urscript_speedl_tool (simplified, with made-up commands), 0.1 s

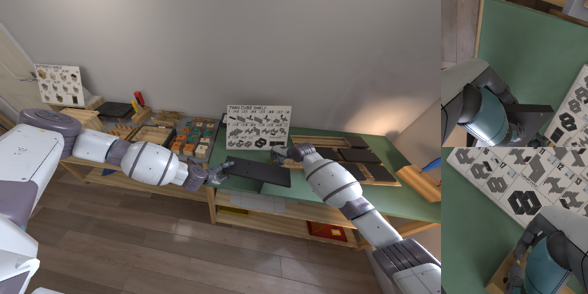R 340 723 593, -1 100 5, -19 -5 98, 3, tips 24 41 133, 27 75 135, 9 54 93. L 54 631 485, 80 1 60, 0 -100 1, 10, tips 21 -38 154, 29 -68 154, 6 -69 153. Base. Camera 754, 0 71 71, 100 0 0

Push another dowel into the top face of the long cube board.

right: speedl(in_tool([0.000, 0.000, 0.000, 0.00, 0.00, 0.00]), a=5)
right: rq_move(248)
right: set_thumb([0.000, 0.000, 0.000])
right: set_index([0.000, 0.000, 0.000])
right: set_middle([0.000, 0.000, 0.000])
left: speedl(in_tool([0.000, 0.000, 0.000, 0.00, 0.00, 0.00]), a=5)
left: rq_move(255)
left: set_thumb([0.000, 0.000, 0.000])
left: set_index([0.000, 0.000, 0.000])
left: set_middle([0.000, 0.000, 0.000])
set_base([0.000, 0.000, 0.00])
